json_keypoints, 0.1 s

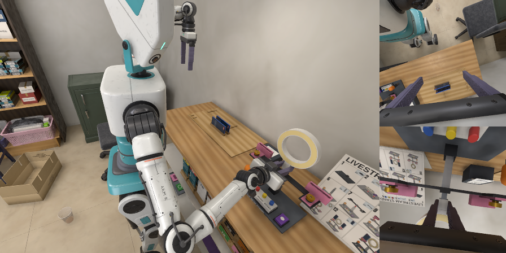R 628 -320 192, 97 18 -18, -18 98 0, 26. L 339 282 472, 0 0 -100, 0 100 0, 128. Base. Camera 36 -668 720, 29 78 -56, 95 -31 6
{"right": {"points": [511.9, -341.4, 214.3, 632.0, -342.7, 192.1, 623.6, -297.1, 192.3]}, "left": {"points": [339.3, 281.6, 592.2, 339.3, 355.6, 472.2, 339.3, 207.6, 472.2]}, "base": [0.0, 0.0, 0.000]}

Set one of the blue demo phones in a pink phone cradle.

{"right": {"points": [511.7, -340.8, 209.4, 631.1, -337.5, 187.3, 624.4, -301.2, 187.4]}, "left": {"points": [339.1, 281.7, 592.3, 339.2, 355.6, 472.3, 339.2, 207.6, 472.3]}}
